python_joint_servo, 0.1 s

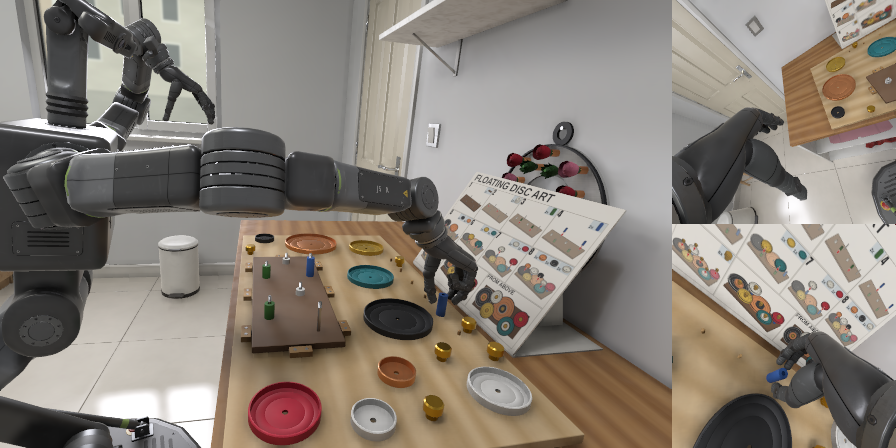R joints 114 50 -120 68 86 -47 35, 661 -420 56, 0 0 -100, 98 -21 0, 28, tips 15 25 124, 24 68 125, 6 69 126, -10 41 66, -21 39 60. L joints 148 65 -73 124 -67 110 -115, 281 248 348, 0 0 -100, -100 0 0, 96, tips 15 12 123, 21 -106 124, 4 -106 125, -13 -107 122, -28 -104 102. Torso joints 219. Base. Camera 158 -883 372, 46 84 -27, 89 -46 7
right.servo_j([1.993, 0.869, -2.100, 1.182, 1.507, -0.821, 0.618])
right.gripper.move(0.028)
right.move_thumb(0.015, 0.025, 0.124)
right.move_index(0.024, 0.068, 0.125)
right.move_middle(0.006, 0.069, 0.126)
right.move_ring(-0.010, 0.041, 0.066)
right.move_little(-0.021, 0.039, 0.060)
left.servo_j([2.584, 1.128, -1.272, 2.172, -1.162, 1.927, -2.003])
left.gripper.move(0.096)
left.move_thumb(0.015, 0.012, 0.123)
left.move_index(0.021, -0.106, 0.124)
left.move_middle(0.004, -0.106, 0.125)
left.move_ring(-0.013, -0.107, 0.122)
left.move_little(-0.028, -0.104, 0.102)
torso.move(0.219)
base.move(0.000, 0.000, 0.000)

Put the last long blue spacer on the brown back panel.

right.gripper.move(0.020)
right.move_thumb(0.015, 0.029, 0.124)
right.move_index(0.024, 0.064, 0.125)
right.move_middle(0.007, 0.063, 0.125)
